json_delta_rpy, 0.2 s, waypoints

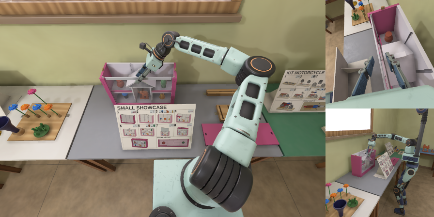R 559 266 286, 1 63 -78, 100 0 0, 44. Base. Camera -9 134 810, 56 -1 -83, -1 -100 0

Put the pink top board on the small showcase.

{"arm": {"position": {"x": -0.1, "y": -4.0, "z": 12.0}}, "base": {"forward": 0.0, "left": 0.2, "turn_left": 0.0}}
